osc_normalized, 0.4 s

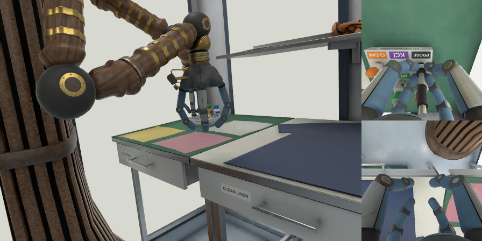R 379 -220 929, 0 0 -100, 41 91 0, 55, tips 0 -37 179, 37 0 179, 0 37 179, -37 0 179. L 601 465 873, 0 0 -100, -91 41 0, 23, tips 0 20 179, 21 0 179, 0 -22 179, -22 0 179. Base. Camera 70 -956 1083, 30 94 -17, 94 -32 -11

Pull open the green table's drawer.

[0.000, 0.000, 0.000, 0.000, 0.000, 0.000, 0.44, 0.000, 0.000, 0.000, 0.000, 0.000, 0.000, 0.000, 0.000, 0.000, 0.000, 0.000, 0.000, 0.000, 0.000, 0.000, 0.000, 0.000, 0.000, 0.63, 0.000, 0.039, 0.000, 0.038, 0.000, -0.001, 0.000, -0.027, -0.001, -0.030, 0.000, 0.000, 0.000, 0.000, 0.000]
